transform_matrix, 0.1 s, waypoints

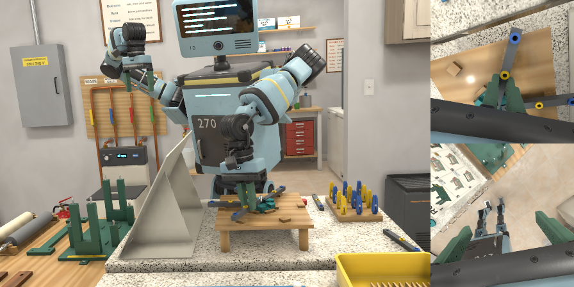R 326 -190 1317, 0 0 -100, 0 -100 0, 110. L 522 378 1003, 0 12 -99, 2 -99 -12, 13. Base. Camera 1284 817 1336, -81 -56 -18, -56 82 -6
right matrix: 1.000 0.001 0.001 0.326 0.001 -1.000 -0.004 -0.190 0.001 0.004 -1.000 1.317; gripper: 0.110
left matrix: 1.000 0.016 -0.001 0.522 0.016 -0.993 0.120 0.378 0.001 -0.120 -0.993 1.003; gripper: 0.013
base: 0.000 0.000 0.000

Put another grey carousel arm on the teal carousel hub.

right matrix: 1.000 0.000 0.001 0.326 0.000 -1.000 0.001 -0.191 0.001 -0.001 -1.000 1.316
left matrix: 1.000 0.014 0.001 0.521 0.014 -0.995 0.099 0.377 0.002 -0.099 -0.995 0.999; gripper: 0.000
